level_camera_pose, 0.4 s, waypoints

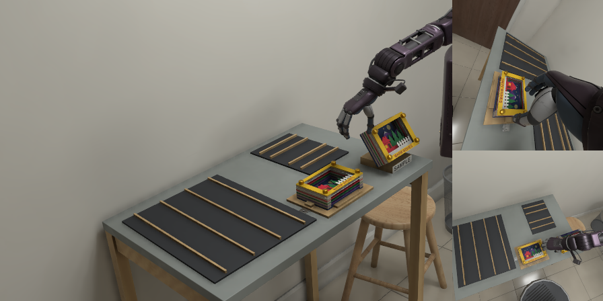R 285 657 1447, 0 100 0, -98 0 -21, 50, tips 13 8 105, 17 71 106, 3 71 105, -11 71 102, -23 72 92. Base. Camera 834, -5 42 91, 99 11 0
R571664612500600500402500479050t500500500i500500500m500500500r500500500l500500500 B500500500

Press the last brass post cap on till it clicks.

done
